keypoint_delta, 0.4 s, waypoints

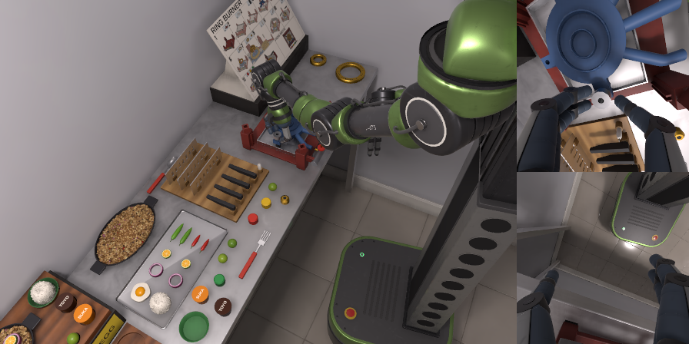R 281 1144 980, -1 100 0, 4 1 -100, 126, tips 0 -74 145, 12 73 147, -12 73 146. L -33 1070 946, -10 99 13, 55 16 -82, 32, tips 0 25 146, 12 -24 146, -12 -24 147. Base. Camera 2011, -7 80 59, 100 9 0

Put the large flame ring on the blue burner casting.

R500500500t500499500i500501500m500500500 L509500520504499511468501417t500499500i500500500m500500500 B500500500
